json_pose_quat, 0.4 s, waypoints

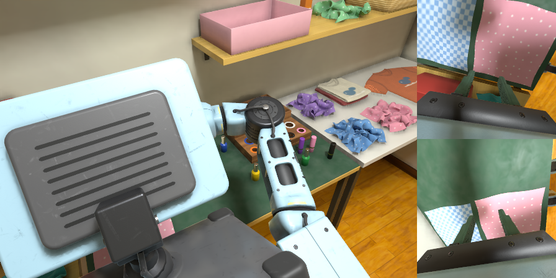R 535 -84 146, 15 1 -99, -99 2 -15, 53. L 537 100 147, 15 0 -99, -99 2 -15, 52. Base. Camera -72 -19 762, 72 -31 -63, -44 -89 -7
{"right": {"position": [0.535, -0.084, 0.146], "rotation": [0.054, -0.700, 0.711, -0.049], "gripper": 0.053}, "left": {"position": [0.537, 0.100, 0.147], "rotation": [0.051, -0.699, 0.711, -0.052], "gripper": 0.052}, "base": [0.000, 0.000, 0.000]}

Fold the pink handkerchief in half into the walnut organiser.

{"right": {"position": [0.535, -0.085, 0.146], "rotation": [0.055, -0.700, 0.710, -0.050]}, "left": {"position": [0.537, 0.099, 0.147], "rotation": [0.052, -0.700, 0.711, -0.053]}, "base": [-0.003, 0.021, -0.002]}
